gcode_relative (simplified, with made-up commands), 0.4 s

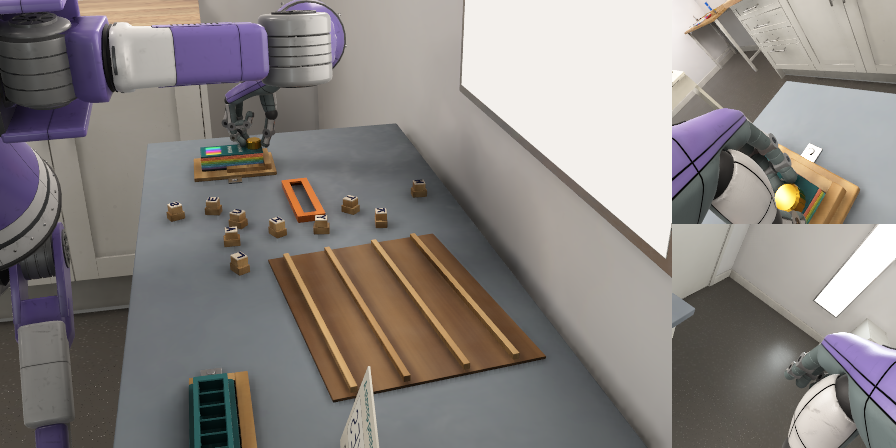R 355 -9 281, 0 0 -100, 100 0 0, 96, tips 15 -12 123, 21 106 124, 4 106 125, -13 107 122. L -270 469 54, 0 0 -100, 49 87 0, 26, tips 15 -26 125, 24 -67 125, 7 -67 126, -10 -40 66. Base. Camera 1095 374 532, -89 16 -43, 19 98 -3

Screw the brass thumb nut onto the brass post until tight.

T2 G91 G1 X0.6 Y0.0 Z-0.4 A-0.1 B0.0 C-10.9 S6.9
T2 M100 (thumb) 0.2 -2.6 -1.3
T2 M100 (index) 0.0 4.4 0.1
T2 M100 (middle) 0.0 1.4 -1.1
